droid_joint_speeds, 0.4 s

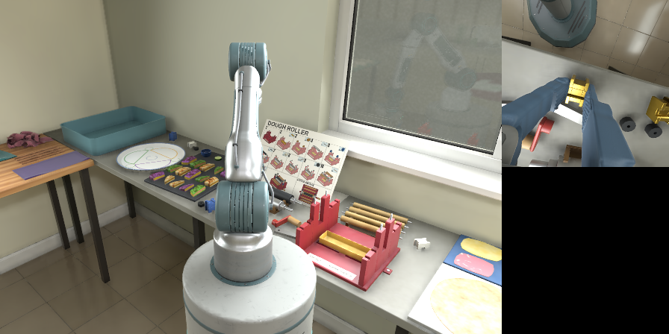R joints 35 39 132 2 10 37, 351 -219 20, 0 1 -100, 96 29 0, 27. Torso joints 214. Base. Camera -671 417 838, 76 -48 -43, -53 -85 0

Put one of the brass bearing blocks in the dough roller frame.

[0.00, -0.20, 0.04, -0.02, 0.17, 0.02, 0.81, 0.000, 0.000, 0.000, 0.000]
